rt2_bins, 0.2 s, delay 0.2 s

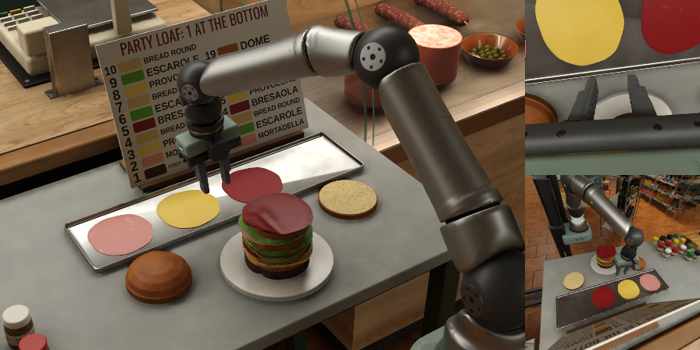R 178 -595 97, -10 1 -100, -99 1 10, 36. Camera 820 605 1070, -43 -69 -58, -84 53 -1

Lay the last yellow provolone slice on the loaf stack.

0 128 113 119 129 124 127 173
